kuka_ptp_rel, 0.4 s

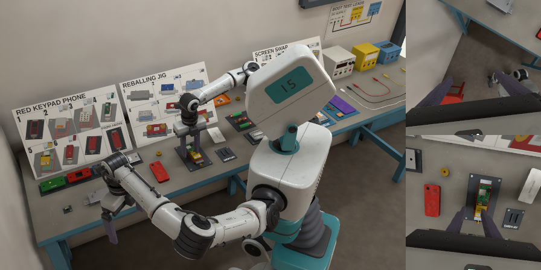R joints 111 22 -105 90 -70 83 -80, 471 -76 61, 0 0 -100, -57 -82 0, 46. L joints -24 123 33 92 120 -94 19, 425 412 173, 0 0 -100, 0 -100 0, 128. Torso joints 241. Base. Camera -124 954 1166, 35 -68 -65, -88 -47 1

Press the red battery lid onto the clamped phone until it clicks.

R: PTP_REL {A1 -3.37, A2 -17.30, A3 0.40, A4 -24.95, A5 1.76, A6 2.52, A7 -6.91}
R: GRIP(64.1)
L: PTP_REL {A1 0.14, A2 0.08, A3 0.06, A4 -0.08, A5 0.09, A6 -0.19, A7 0.00}
SET_torso({t1 -1.4})
